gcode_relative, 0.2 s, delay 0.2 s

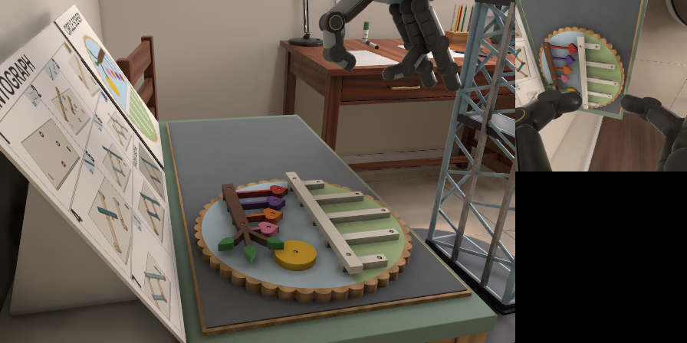R 511 264 970, 24 14 -96, -97 10 -23, 48, tips 0 -36 158, 30 125 157, 0 35 160, -30 125 157. Camera 882 869 1123, -29 -86 -42, -95 31 2

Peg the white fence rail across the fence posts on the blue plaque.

G91 G1 X-0.2 Y-0.4 Z0.4 A0.0 B0.0 C0.0 S48.1
